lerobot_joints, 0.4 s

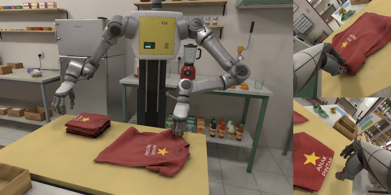R joints -32 36 5 133 14 -66 39, 337 -494 105, 0 0 -100, 92 -39 0, 61, tips 12 13 134, 25 90 136, 6 90 136, -11 90 131. L joints 35 40 -83 115 2 -67 78, 483 67 36, 0 0 -100, -94 33 1, 1, tips 16 -37 135, 25 -53 135, 9 -55 137, -11 -51 131. Torso joints 850. Base. Camera 1266 -140 472, -95 7 -31, 7 100 2
{"right_j1.pos": -32.4, "right_j2.pos": 36.4, "right_j3.pos": 5.1, "right_j4.pos": 132.9, "right_j5.pos": 13.9, "right_j6.pos": -66.2, "right_j7.pos": 38.5, "right_grip.pos": 58, "right_thumb_x.pos": 12.4, "right_thumb_y.pos": 13.2, "right_thumb_z.pos": 134.2, "right_index_x.pos": 24.8, "right_index_y.pos": 89.8, "right_index_z.pos": 135.9, "right_middle_x.pos": 6.2, "right_middle_y.pos": 90.2, "right_middle_z.pos": 135.7, "right_ring_x.pos": -11.4, "right_ring_y.pos": 89.5, "right_ring_z.pos": 131.3, "left_j1.pos": 34.5, "left_j2.pos": 39.8, "left_j3.pos": -82.9, "left_j4.pos": 115.3, "left_j5.pos": 1.7, "left_j6.pos": -67.4, "left_j7.pos": 77.8, "left_grip.pos": 1, "left_thumb_x.pos": 16.2, "left_thumb_y.pos": -37.3, "left_thumb_z.pos": 135.5, "left_index_x.pos": 25.1, "left_index_y.pos": -53.2, "left_index_z.pos": 135.4, "left_middle_x.pos": 8.5, "left_middle_y.pos": -55.2, "left_middle_z.pos": 136.7, "left_ring_x.pos": -11.1, "left_ring_y.pos": -51.5, "left_ring_z.pos": 131.5, "t1.pos": 849.8, "forward.pos": 0.0, "left.pos": 0.0, "turn_left.pos": 0.0}

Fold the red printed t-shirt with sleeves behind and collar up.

{"right_j1.pos": -27.4, "right_j2.pos": 39.7, "right_j3.pos": 3.4, "right_j4.pos": 135.5, "right_j5.pos": 16.5, "right_j6.pos": -71.8, "right_j7.pos": 39.1, "right_grip.pos": 52, "right_thumb_x.pos": 12.8, "right_thumb_y.pos": 14.8, "right_thumb_z.pos": 134.3, "right_index_x.pos": 24.8, "right_index_y.pos": 87.3, "right_index_z.pos": 134.7, "right_middle_x.pos": 6.2, "right_middle_y.pos": 86.6, "right_middle_z.pos": 135.5, "right_ring_x.pos": -11.4, "right_ring_y.pos": 87.0, "right_ring_z.pos": 131.4, "left_j1.pos": 34.5, "left_j2.pos": 39.8, "left_j3.pos": -82.9, "left_j4.pos": 115.3, "left_j5.pos": 1.7, "left_j6.pos": -67.3, "left_j7.pos": 77.8, "left_grip.pos": 0, "left_thumb_x.pos": 21.2, "left_thumb_y.pos": -75.0, "left_thumb_z.pos": 118.4, "left_index_x.pos": 19.5, "left_index_y.pos": -33.3, "left_index_z.pos": 125.8, "left_middle_x.pos": 5.9, "left_middle_y.pos": -43.5, "left_middle_z.pos": 130.8, "left_ring_x.pos": -11.1, "left_ring_y.pos": -51.4, "left_ring_z.pos": 131.5, "t1.pos": 849.7, "forward.pos": 0.0, "left.pos": 0.2, "turn_left.pos": 0.0}
